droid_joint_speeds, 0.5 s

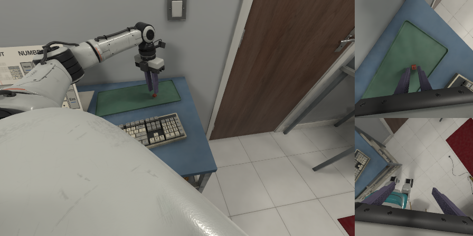R joints 161 40 -116 100 -36 106 -125, 314 -200 1265, 0 0 -100, 0 -100 0, 128. L joints 67 66 -63 70 80 -93 11, 485 526 897, -1 -1 -100, 16 -99 1, 25. Torso joints 370. Base. Head 41 49. Camera 129 52 1337, 50 44 -75, 66 -75 0

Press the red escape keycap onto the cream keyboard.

[0.00, 0.00, 0.00, 0.00, 0.00, 0.00, 0.00, 0.00, 0.00, -0.01, 0.00, -0.03, 0.00, 0.00, -0.01, 0.80, 0.000, 0.000, 0.000, 0.000, 0.00, 0.00]
